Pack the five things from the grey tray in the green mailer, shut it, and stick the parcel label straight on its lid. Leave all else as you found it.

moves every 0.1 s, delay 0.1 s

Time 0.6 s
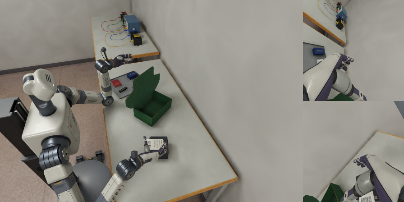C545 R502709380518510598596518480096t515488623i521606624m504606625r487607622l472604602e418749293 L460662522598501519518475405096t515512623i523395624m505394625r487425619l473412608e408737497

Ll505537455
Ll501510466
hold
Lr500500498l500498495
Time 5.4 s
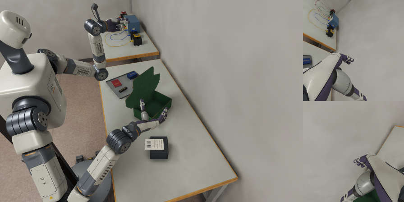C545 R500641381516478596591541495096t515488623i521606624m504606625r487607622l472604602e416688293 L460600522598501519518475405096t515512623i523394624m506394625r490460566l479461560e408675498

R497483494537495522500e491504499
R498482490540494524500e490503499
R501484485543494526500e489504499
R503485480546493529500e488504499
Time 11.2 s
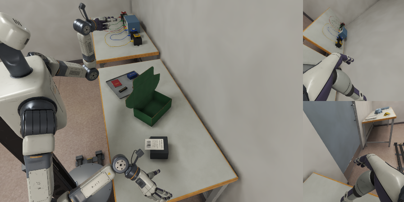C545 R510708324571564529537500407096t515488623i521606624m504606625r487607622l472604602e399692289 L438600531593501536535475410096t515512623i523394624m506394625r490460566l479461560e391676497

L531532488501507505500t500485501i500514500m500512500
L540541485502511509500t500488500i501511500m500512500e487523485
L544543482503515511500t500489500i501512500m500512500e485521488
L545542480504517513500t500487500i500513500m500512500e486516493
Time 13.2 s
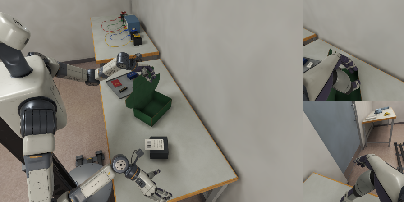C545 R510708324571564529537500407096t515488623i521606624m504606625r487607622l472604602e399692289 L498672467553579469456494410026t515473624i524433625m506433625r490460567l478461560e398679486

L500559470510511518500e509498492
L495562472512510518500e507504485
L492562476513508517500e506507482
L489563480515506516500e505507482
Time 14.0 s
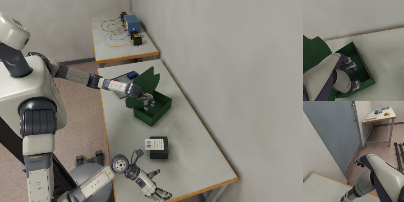C545 R510708324571564529537500407096t515488623i521606624m504606625r487607622l472604602e399692289 L492718450506599491440496420026t515473624i524433625m506433625r490460566l478461559e402681477

L495524498506501504500
L498510499
hold
L500501500
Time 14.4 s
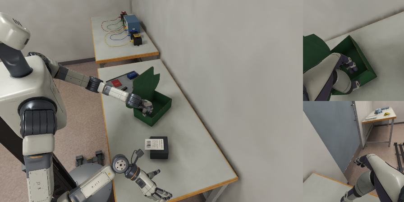C545 R510708324571564529537500407096t515488623i521606624m504606625r487607622l472604602e399692289 L490729449500600500439500421026t515473624i524433625m506433625r490460566l478461559e403684473

hold
hold
L500504500
L500508499
L500515499
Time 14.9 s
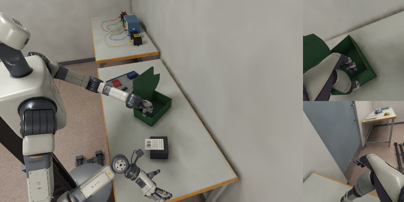C545 R510708324571564529537500407096t515488623i521606624m504606625r487607622l472604602e399692289 L490729449500600500439500421026t515473624i524433625m506433625r490460566l478461559e402684473

L500517499
L500517500
L500512500
L500507500
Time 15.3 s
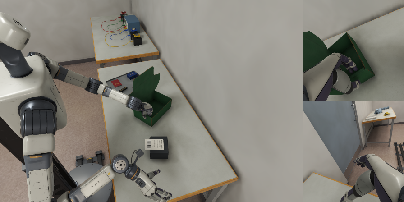C545 R510708324571564529537500407096t515488623i521606624m504606625r487607622l472604602e399692289 L490735449500600500439500421026t515473624i524433625m506433625r490460566l478461559e402685471

L500503500
hold
Lt500496500i500504500m500504500
hold
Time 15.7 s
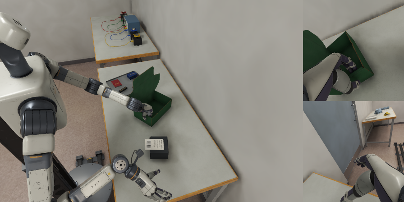C545 R510708324571564529537500407096t515488623i521606624m504606625r487607622l472604602e399692289 L490737449500600500439500421026t515473624i524433625m506433625r490460566l478461559e401686470

Lt500496500i500505500m500504500
Lt500497500i500505500m500504500
Lt500497500i500505500m500504500
Lt500497500i500505500m500504500
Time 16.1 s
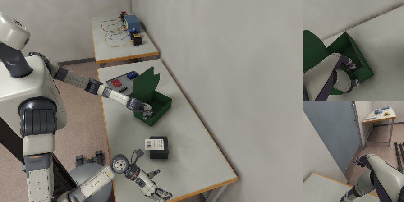C545 R510708324571564529537500407096t515488623i521606624m504606625r487607622l472604602e399692289 L490737449500600500439500421016t515469624i524439625m506438625r490460566l478461559e401686470

Lt500497500i500505500m500504500
Lt500496500i500506500m500504500
Li500501499m500505500
Lt500501500i500500499m500505500
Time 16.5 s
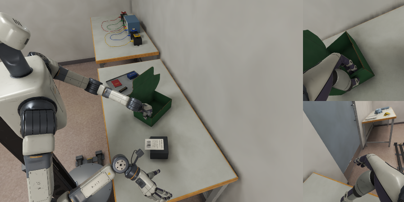C545 R510708324571564529537500407096t515488623i521606624m504606625r487607622l472604602e399692289 L490737449500600500439500421008t515466624i524444626m506443625r490460566l478461559e401686470

Lt500493498i499506499m500502499
Lt502479492i497512496m499507495r500500498l501500498
Lt504468486i496516493m499512492r500500497
Lt504467484i496517492m499514492r500500497l501499497
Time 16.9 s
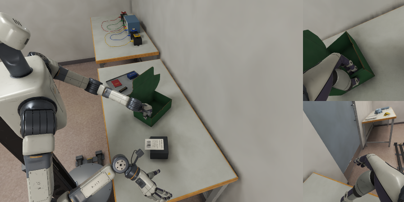C545 R510708324571564529537500407096t515488623i521606624m504606625r487607622l472604602e399692289 L490737449500600500439500421005t515466624i524446626m506445625r490460565l478461559e401686470

Lr500500497
L498500501500502500500r500500497l501500498e499498506
L495500501500505500500r500500497l500500498
L490500503500510500500r500500497l500500498
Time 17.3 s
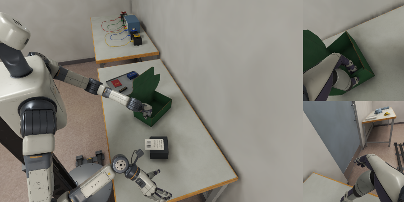C545 R510708324571564529537500407096t515488623i521606624m504606625r487607622l472604602e399692289 L489737449500600500439500421004t516464624i524446625m509446624r490460561l479460556e401686471

L486500504500515500500
L482500507500519500500r500499497l500499498
L480500508500521500500
L479500510500522500500
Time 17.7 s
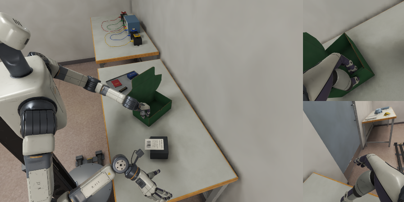C545 R510708324571564529537500407096t515488623i521606624m504606625r487607622l472604602e399692289 L485737450500600500426500433004t517464624i524445626m509446624r490460558l479460553e396686479

L480500510499522500500r499499499l500499499
L480500511500523501500e476490534
L481500512500523501500
L481500514500523500500i496519492r500498499l500500499
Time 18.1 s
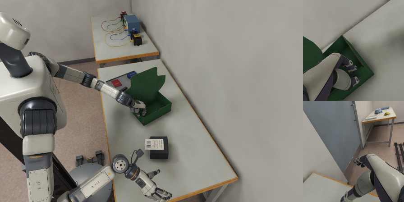C545 R510708324571564529537500407096t515488623i521606624m504606625r487607622l472604602e399692289 L477737454500600500410500456004t518464624i524445626m509447624r490459557l478458552e386685491

L482500515499522500500
L482500517499523500500
L482500518500523500500
L483500520500522500500t502468485i493515493
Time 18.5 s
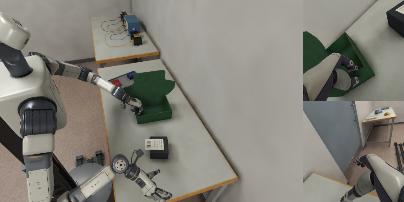C545 R510708324571564529537500407096t515488623i521606624m504606625r487607622l472604602e399692289 L470737459500600500401500484003t517465624i527446626m509446624r490457556l478458551e377680502

L484500521500522500500
L485500523500522501500
L486500523500523501500t505468485i496517492m496515492
L489500524500523501500
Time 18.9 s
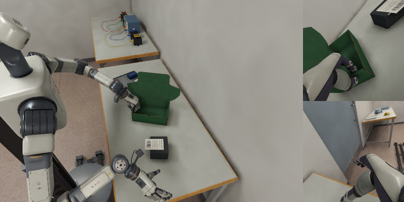C545 R510708324571564529537500407096t515488623i521606624m504606625r487607622l472604602e399692289 L464737467500600500401500514004t515464624i523446626m509445625r490457556l478458551e369672511

L491500524499523500500e497472517
L493500524499522500500i500518492m496513493
L494500525500522500500
L496500524500523500500
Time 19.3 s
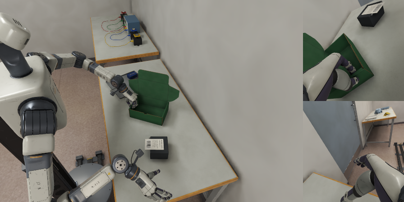C545 R510708324571564529537500407096t515488623i521606624m504606625r487607622l472604602e399692289 L460737476500600500409500542004t515465624i521446626m507446624r490457556l478458551e367662518

L498500524500523500500i494514493m500510494
L500500523500523500500
L502500522500523500500
L504500521500524500500t501467484i493516493
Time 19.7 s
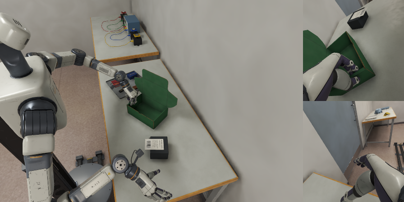C545 R510708324571564529537500407096t515488623i521606624m504606625r487607622l472604602e399692288 L459737485500600500424500565004t518465624i527446626m506446624r490457556l478458551e368660519

L506500521500524500500
L507500520500523500500t500468485i494518492
L509500520500523500500t500469485i496520490
L510500519500523500500i498522490m499511495
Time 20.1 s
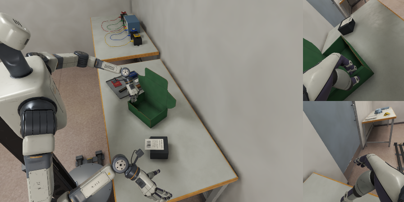C545 R510708324571564529537500407096t515488623i521606624m504606625r487607622l472604602e399692288 L461737493500600500447500585003t518463624i521444626m507446624r490457556l478458551e374662516

L512500518500522500500
L512500515501521500500
L511500513501518500500t497469485m498509495
L508500509501514500500
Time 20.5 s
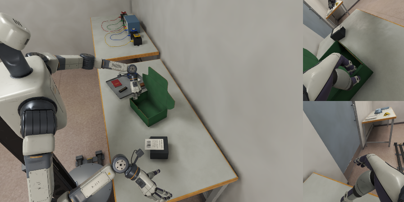C545 R510708324571564529537500407096t515488623i521606624m504606625r487607622l472604602e399692289 L465737500500600500473501596003t520463624i522444626m507448624r490457556l478458551e387662509

L505500506500509501500t497476490i498518492m499506497
Lt498492497i500506498m500502499
L501500501t500501500i501499500m501499500
Lt500503500i501497500m501497500
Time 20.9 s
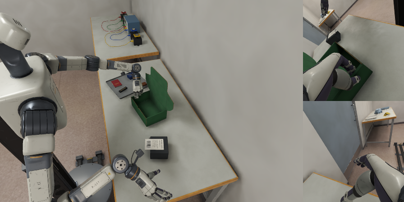C545 R510708324571564529537500407096t515488623i521606624m504606625r487607622l472604602e399692289 L467737502500600500486500599003t520464624i520443626m506448624r490457556l478458551e396661503

Lt500504500i499495500m501495500
Lt497510500i500489499m501487501r500502504l501502504
Lt496507500i501492499m500489501r500501503l500501503
Lt496503500i501496499r500502506l501502506
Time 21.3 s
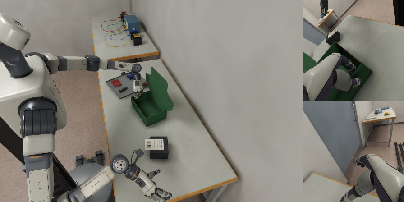C545 R510708324571564529537500407096t515488623i521606624m504606625r487607622l472604602e399692288 L467737502500600500487500599016t520470624i521437626m507441624r490457557l478459552e397661503

L500499500i502500500r500501504l500501503
L500494500t498499500m499499500r500500504l500500503
L500488500i501501500r500500502l500500502
L500477501r500500502e492488512
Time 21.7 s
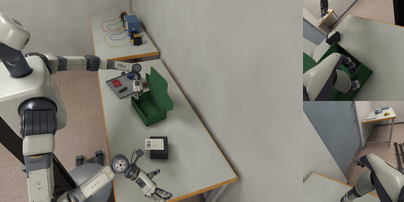C545 R510708324571564529537500407096t515488623i521606624m504606625r487607622l472604602e399692288 L467736502499600500486500599025t516473624i523433625m507434625r490459563l478461557e396661503

L500471500r500500502l501500502e491485514
L500472500r500500502e491485513
L499481499
L500489500r500501501
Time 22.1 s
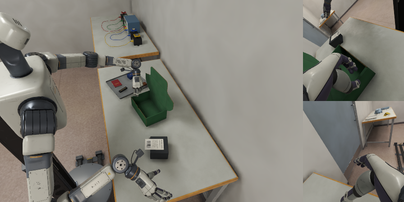C545 R510708324571564529537500407096t515488623i521606624m504606625r487607622l472604602e399692289 L467727502500600500486500599024t515473624i523434625m506433625r490459565l479461559e393657508

hold
hold
hold
hold
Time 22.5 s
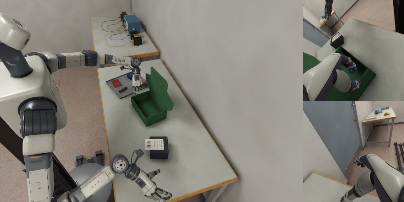C545 R510708324571564529537500407096t515488623i521606624m504606625r487607622l472604602e399692289 L467724502500600500486500599024t515473624i523434625m506433625r490460566l479461559e392655509

Lt500504501i500494502m500504498
Lt500516502i498481502m499516486
Lt500529501i495471500m499522469
Lt500533498i495470497m500516462
Lt500524496i494480496m501506471
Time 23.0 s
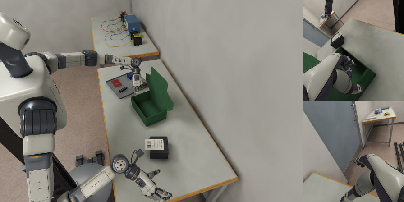C545 R510708324571564529537500407096t515488623i521606624m504606625r487607622l472604602e399692289 L467724502500600500486500599048t515495626i520409627m505454600r490460566l479461559e392655509

Lt500512497m501502484
hold
Lm500500495
hold
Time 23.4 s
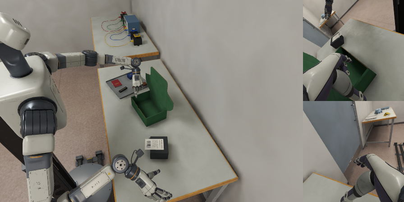C545 R510708324571564529537500407096t515488623i521606624m504606625r487607622l472604602e399692289 L467724502500600500486500599071t515512623i516395624m506458577r490460566l479461559e392655509

hold
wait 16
L498495498499500499500t500494502i499505502
L496487496
L492472492498500498500
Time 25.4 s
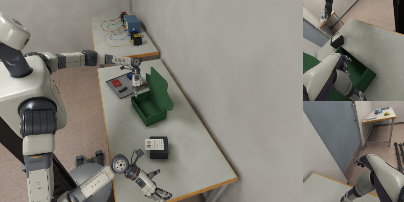C545 R510708324571564529537500407096t515488623i521606624m504606625r487607622l472604602e399692289 L467724502500600500487500599070t515511623i515395624m506457575r490460566l479461559e392655509

L490459488497500498500t500498500
L488451485497500498500
L488451484e480481517
L491463488
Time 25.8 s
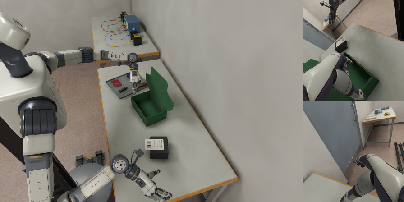C545 R510708324571564529537500407096t515488623i521606624m504606625r487607622l472604602e399692288 L464711498502600497486504599063t515506625i515399625m506457575r490460566l479461559e384651515

L494477493
L498490497
hold
hold
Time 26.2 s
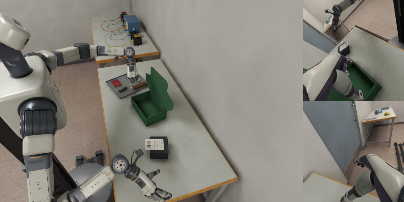C545 R510708324571564529537500407096t515488623i521606624m504606625r487607622l472604602e399692288 L461700495503600496486504599063t515506624i515399625m506457575r490460566l479461559e380647519

hold
hold
R500495500e500494500 L500495500e500494500
R500487500e500486500 L500487500e500486500
R500477500e500478500 L500478500e500478500
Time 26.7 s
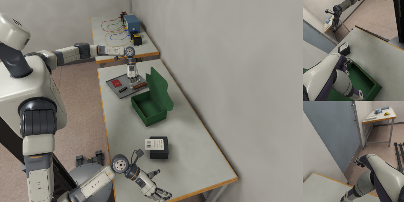C545 R510708324571564529537500407096t515488623i521606624m504606625r487607622l472604602e399692288 L461700495502600496487504599063t515506624i515399625m506457575r490460566l479461559e380647519

R500474500e500476500 L499474500e500475500
R500474500e500475500 L499474500e500475500
R500479500e499477500 L500479500e500477500
R500488500e499485500 L500488500
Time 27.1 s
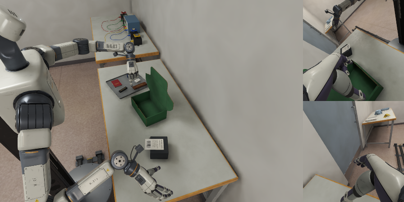C545 R510699324571564529537500407096t515488623i521606624m504606625r487607622l472604602e399683288 L461691495503600496486504599063t515506624i515399625m506457575r490460566l479461559e380638519

hold
hold
hold
hold
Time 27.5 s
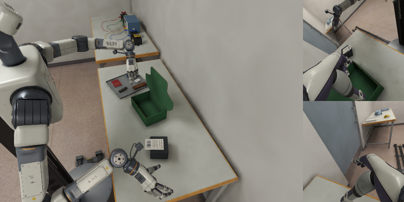C545 R510696324571564529537500407096t515488623i521606624m504606625r487607622l472604602e399680289 L461688495502600496487504599063t515506624i515399625m506457575r490460566l479461559e380634519

hold
B500502497
B502509487
B504520471
B505532454
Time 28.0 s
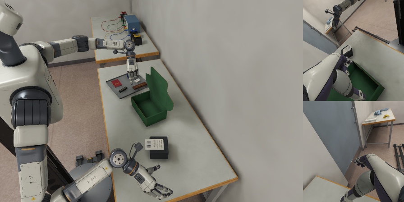C545 R509696323572564528536500407096t515488623i521606624m504606625r487607622l472604602e397680289 L462687494502600496488504599063t515506624i515399625m506457575r490460566l479461559e381634520

B506542440
L499501503 B505548432
B503550429
B500547433
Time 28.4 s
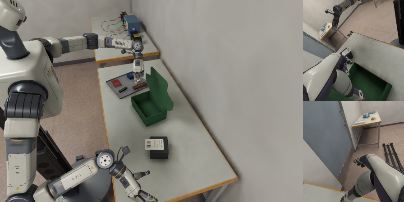C545 R493696316575564516521500402096t515488623i521606624m504606625r487607622l472604602e377680299 L473688492502600496503504600063t515506624i515399625m506457575r490460566l479461559e398634529

B498542439
B497532453
B498521468
B499509486
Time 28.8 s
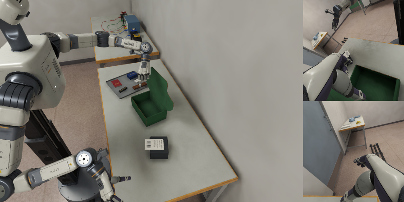C545 R471696310577564503504500400096t515488623i521606624m504606625r487607622l472604602e354680313 L482688486501600495521504598063t515506624i515399625m506457575r490460566l479461559e414634536

hold
hold
hold
hold
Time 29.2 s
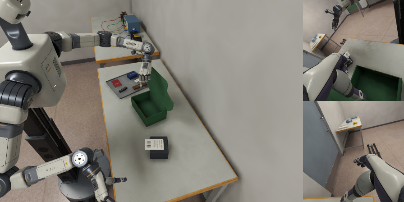C545 R468696308577564501501500400096t515488623i521606624m504606625r487607622l472604602e351680315 L483688485501600496523504597063t515506624i515399625m506457575r490460566l479461559e416634537

hold
hold
hold
hold
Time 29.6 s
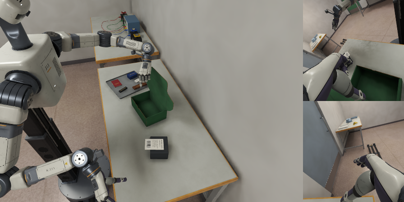C545 R468696309577564501501500400096t515488623i521606624m504606625r487607622l472604602e351680315 L483688485501600495523504597063t515506624i515399625m506457575r490460566l479461559e416634537

hold
L499500500500499500500
L498499501500498501500
L496497502501495503500e496503503
